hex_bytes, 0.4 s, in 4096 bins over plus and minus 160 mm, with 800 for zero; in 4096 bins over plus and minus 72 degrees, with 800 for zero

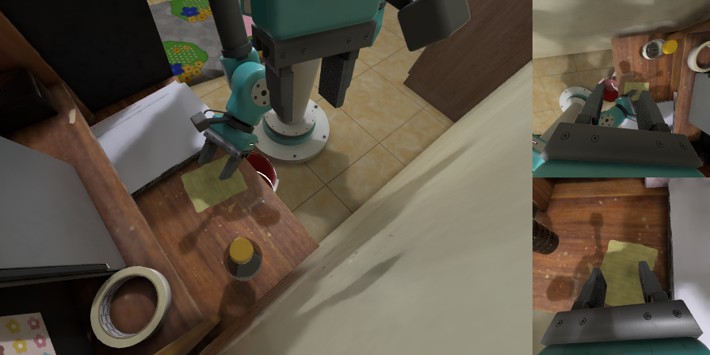R -85 478 251, -46 67 -59, -79 0 61, 52. L 55 194 190, 11 95 -28, -93 0 -37, 50. Camera 1280, 5 90 43, 100 -6 0

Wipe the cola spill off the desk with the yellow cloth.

7618309AD80A80580D7367FF800800800800800769
